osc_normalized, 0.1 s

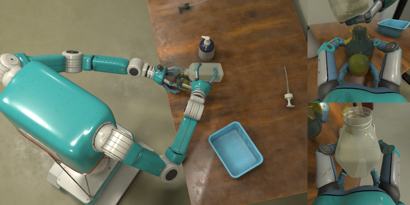R 528 -368 145, 89 30 -34, 45 -72 52, 82, tips 0 -49 123, 45 0 123, 0 47 123, -48 0 123. L 467 -282 60, 30 -94 -17, -63 -33 70, 79, tips 0 47 123, 45 0 123, 0 -46 123, -47 0 123. Camera -149 -729 1927, 24 25 -94, 56 -83 -8

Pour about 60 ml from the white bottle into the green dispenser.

[-0.004, -0.044, 0.007, 0.090, 0.079, -0.001, -0.07, 0.000, 0.000, 0.000, 0.000, 0.000, 0.000, 0.000, 0.000, 0.000, 0.000, 0.000, 0.000, 0.000, 0.000, 0.000, 0.000, 0.000, 0.000, -0.01, 0.000, 0.000, 0.000, 0.000, 0.000, 0.000, 0.000, 0.000, 0.000, 0.000, 0.000, 0.000]
